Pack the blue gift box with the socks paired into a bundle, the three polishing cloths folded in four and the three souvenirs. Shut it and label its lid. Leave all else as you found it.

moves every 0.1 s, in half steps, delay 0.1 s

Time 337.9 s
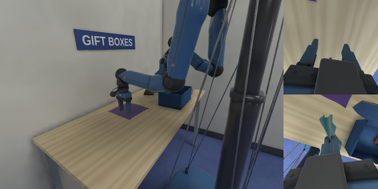C519 R538546480472596508508494599003e620534465 L473591438500600500573500431060e535533388

R512504517497512500500
R522508532494522500500
R528512540493526502500
R529514545493526502500
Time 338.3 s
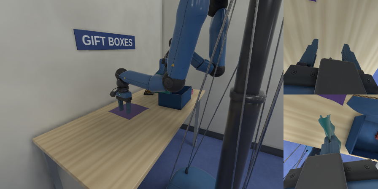C519 R541548485473596508519497598003e621534464 L473591438500600500573500431060e535533389

R529514547494526500500
R531514549493526499500
R534512551493526499500
R534512551494526500500
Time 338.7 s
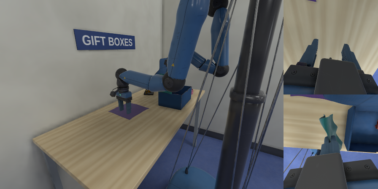C519 R547551495474596508538503593003e625534460 L473591438500600500573500431060e535533389

R535512553494526500500
R535512556496526499500
R538508564500516497500
R544506572506506494500
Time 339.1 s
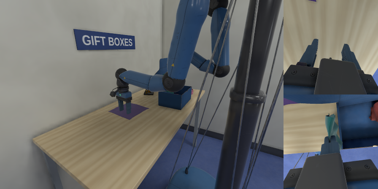C519 R555553507476597508554506584003e623533456 L473591438500600500573500431060e535533389

R547504578508502491500
R547504578510502490500
R540504565510502490500
R528508549507502493500
